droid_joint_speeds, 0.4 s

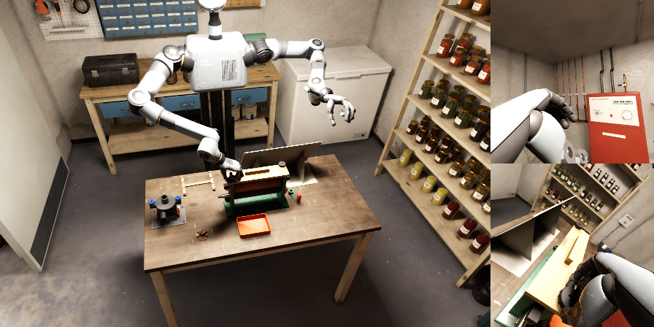R joints 63 48 -82 99 92 -39 -33, 525 -22 247, 1 -2 -100, 5 100 -2, 24, tips 15 26 123, 25 68 124, 6 64 123, -13 40 59. L joints -22 86 3 119 -18 -39 139, 592 422 550, 81 -13 -58, -52 -62 -58, 45, tips 17 -16 123, 26 -77 125, 6 -77 125, -13 -40 67. Torso joints 918. Base. Camera 1579 -203 1288, -73 17 -66, 22 98 1

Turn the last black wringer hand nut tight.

[-0.59, 0.01, 0.25, 0.35, -2.08, -0.21, 2.53, 0.91, 0.000, 0.000, 0.000, 0.000, 0.000, 0.000, 0.000, 0.000, 0.000, 0.000, 0.002, -0.002, -0.02, -0.01, 0.02, 0.00, 0.00, 0.01, 0.00, 0.53, 0.000, 0.000, 0.000, 0.000, 0.000, 0.000, 0.000, 0.000, 0.000, 0.000, 0.000, 0.000, -0.001, 0.000, 0.000, -0.003]
